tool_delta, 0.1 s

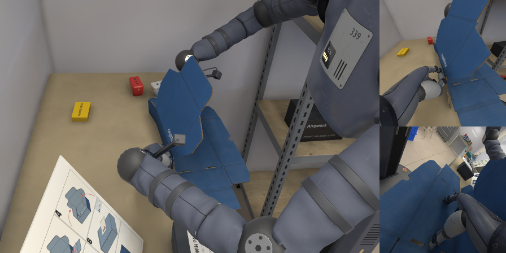R 48 709 851, -12 99 -6, 23 -3 -97, 96, tips 16 -14 122, 24 105 124, 8 106 124, -10 40 67, -22 39 59. L 2 668 641, 49 85 20, 35 2 -94, 0, tips 33 -78 95, 29 -110 121, 5 -40 64, -10 -37 59, -22 -38 54. Base. Camera 723, 5 63 78, 100 -8 0

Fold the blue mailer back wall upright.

R499499514503515500500t499502501i500500500m498500501r500500500l500500500 L500502502500504499500t500500500i500500500m500500500r500500501l500500500 B500500500
